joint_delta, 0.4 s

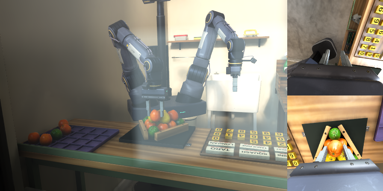R joints -3 32 8 96 -28 59 59, 483 -171 120, 0 0 -100, -54 -84 0, 51. L joints -27 7 -32 111 -18 62 65, 375 282 182, 0 0 -100, 88 -47 0, 36. Torso joints 531. Base. Camera 1615 -421 443, -97 17 -20, 18 98 -5

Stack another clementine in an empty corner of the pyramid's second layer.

R503521491512490468507497 B500500500
